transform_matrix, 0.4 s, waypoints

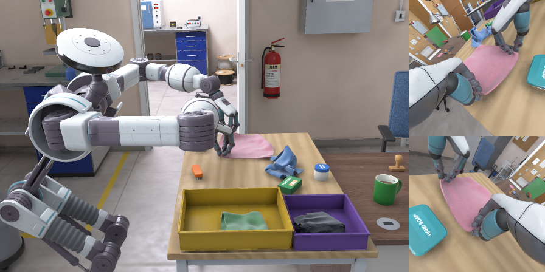R 650 169 22, 3 2 -100, 93 36 3, 0, tips 22 47 154, 30 67 155, 6 65 153. L 685 373 42, 3 -2 -100, -78 62 -4, 0, tips 21 -45 154, 30 -65 155, 6 -64 154. Base. Camera 621 -1490 757, -3 93 -37, 100 2 -3
right matrix: -0.363 0.931 0.030 0.650 0.932 0.363 0.015 0.169 0.003 0.033 -0.999 0.022; gripper: 0.000; thumb: 0.022 0.047 0.154; index: 0.030 0.067 0.155; middle: 0.006 0.065 0.153
left matrix: -0.619 -0.785 0.027 0.685 -0.785 0.619 -0.023 0.373 0.001 -0.035 -0.999 0.042; gripper: 0.000; thumb: 0.021 -0.045 0.154; index: 0.030 -0.065 0.155; middle: 0.006 -0.064 0.154
base: 0.000 0.000 0.000

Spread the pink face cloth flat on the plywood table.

right matrix: -0.349 0.936 0.045 0.661 0.937 0.348 0.013 0.173 -0.003 0.047 -0.999 0.052; thumb: 0.025 0.078 0.141; index: 0.029 0.048 0.147; middle: 0.007 0.058 0.150
left matrix: -0.627 -0.779 0.034 0.696 -0.779 0.626 -0.028 0.378 0.001 -0.044 -0.999 0.065; thumb: 0.025 -0.077 0.141; index: 0.029 -0.045 0.146; middle: 0.006 -0.056 0.150
